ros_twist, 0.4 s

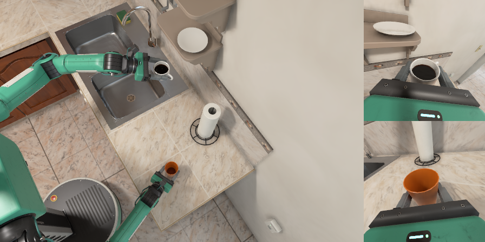R 668 -185 55, 86 39 -33, 41 -91 0, 63. L 798 108 516, 84 -44 -31, -46 -89 0, 68. Camera 471 -452 1519, 25 30 -92, 84 -54 5

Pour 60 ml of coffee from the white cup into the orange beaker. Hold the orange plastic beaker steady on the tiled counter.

right_twist: {linear: {x: 0.000, y: 0.000, z: 0.000}, angular: {x: 0.00, y: 0.00, z: 0.00}}
right_gripper: {position: 0.055}
left_twist: {linear: {x: -0.104, y: -0.128, z: -0.169}, angular: {x: 0.00, y: 0.01, z: -0.29}}
left_gripper: {position: 0.062}
